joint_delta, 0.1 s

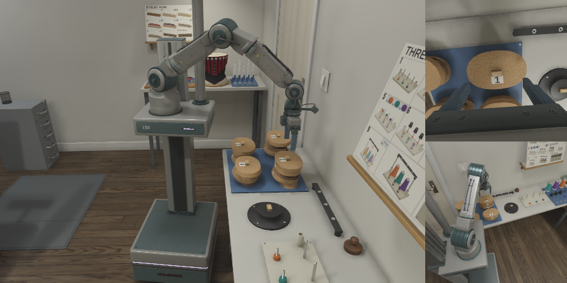R joints -65 52 13 82 -13 48 -15, 233 577 180, 0 0 -100, 99 13 0, 102. Torso joints 600. Base. Camera 1455 407 740, -90 -12 -42, -12 99 -2

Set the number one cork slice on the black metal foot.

R500512499501496487497460 B500500500
